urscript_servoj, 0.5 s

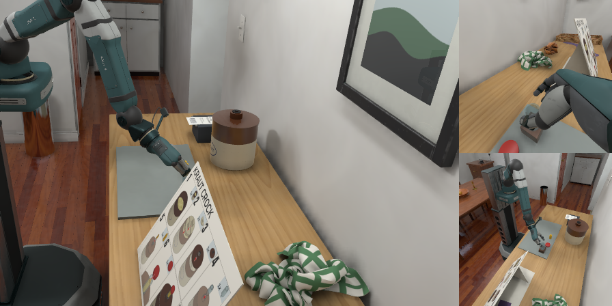R joints 34 51 109 -34 56, 601 -316 124, 65 17 -74, 26 -97 0, 34, tips 15 13 124, 15 80 126, 6 44 75. Torso joints 743. Base. Camera 463 -1438 775, 20 87 -46, 98 -18 8
servoj([0.5864, 0.8914, 1.9092, -0.5937, 0.9817])
rq_move(165)
set_thumb([0.015, 0.013, 0.124])
set_index([0.015, 0.080, 0.126])
set_middle([0.006, 0.044, 0.075])
set_torso([0.743])
set_base([0.000, 0.000, 0.0000])

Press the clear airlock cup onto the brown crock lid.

servoj([0.5874, 0.9586, 1.8849, -0.6363, 0.9808])
rq_move(169)
set_thumb([0.015, 0.016, 0.124])
set_index([0.015, 0.078, 0.126])
set_middle([0.006, 0.044, 0.074])
set_base([0.000, 0.000, 0.0005])
